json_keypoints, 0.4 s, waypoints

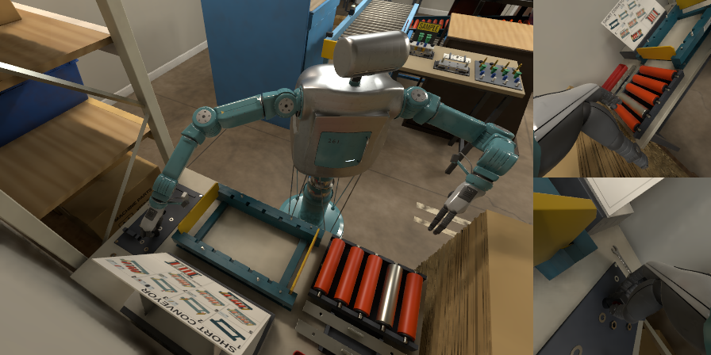R 398 -756 37, -13 -23 -97, 88 -48 0, 16, tips 15 31 124, 21 62 125, 4 61 125. L 480 241 247, 0 0 -100, -70 71 0, 96, tips 15 12 123, 21 -106 124, 4 -106 125. Base. Camera 903 -332 941, -65 2 -76, 2 100 1
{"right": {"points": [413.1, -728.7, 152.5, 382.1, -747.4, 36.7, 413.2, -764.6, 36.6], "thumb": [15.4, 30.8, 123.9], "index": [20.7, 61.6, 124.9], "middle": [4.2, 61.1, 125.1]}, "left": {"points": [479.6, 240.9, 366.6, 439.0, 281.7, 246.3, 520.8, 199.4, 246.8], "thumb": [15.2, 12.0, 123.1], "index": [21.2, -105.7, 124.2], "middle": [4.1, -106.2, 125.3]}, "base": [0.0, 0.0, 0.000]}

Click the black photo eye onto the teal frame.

{"right": {"points": [412.8, -725.8, 177.3, 389.5, -749.2, 61.5, 407.1, -758.6, 61.5], "thumb": [17.4, 52.6, 116.0], "index": [19.8, 46.5, 119.9], "middle": [4.2, 53.0, 122.0]}, "left": {"points": [479.6, 241.1, 366.4, 439.0, 281.9, 246.2, 520.8, 199.6, 246.7]}, "base": [-0.1, -0.1, 0.000]}
